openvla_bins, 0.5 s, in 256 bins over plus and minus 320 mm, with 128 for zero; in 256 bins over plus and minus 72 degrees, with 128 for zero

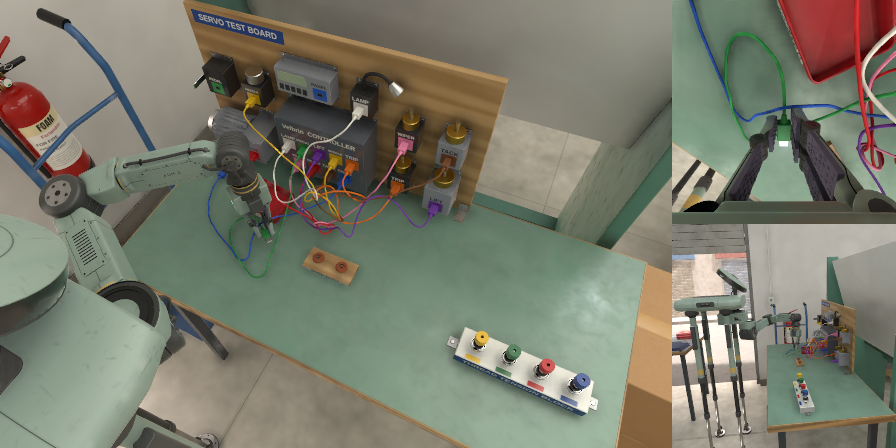R -183 10 1146, 13 65 75, 87 -44 22, 17. Base. Camera 1008, -6 -56 -83

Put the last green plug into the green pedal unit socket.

97 104 103 125 96 80 0 128 128 128
